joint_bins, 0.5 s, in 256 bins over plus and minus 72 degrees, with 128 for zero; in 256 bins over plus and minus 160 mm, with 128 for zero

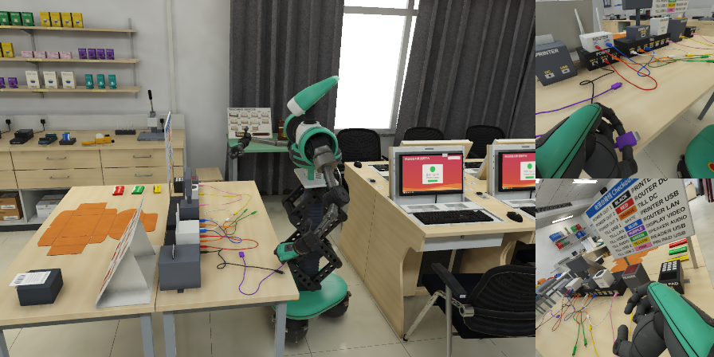R joints -16 51 25 107 118 -66 5, 398 -292 216, -13 90 -41, 99 14 0, 8, tips 17 30 106, 18 64 108, 7 43 74, -10 40 66, -22 39 59. L joints -12 49 43 57 92 -95 -58, 250 586 29, -15 -50 -85, -96 27 0, 7, tips 19 -31 107, 18 -62 108, 7 -45 63, -10 -42 56, -22 -41 51. Torso joints 298. Base. Camera 570 2007 934, -15 -93 -35, -99 15 3

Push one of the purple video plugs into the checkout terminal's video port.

128 128 128 128 128 128 128 23 128 128 128 128 128 128 128 128 128 128 128 128 128 128 128 113 128 149 136 131 118 134 0 128 128 128 128 128 128 128 128 128 128 128 128 128 128 128 128 128 128 128
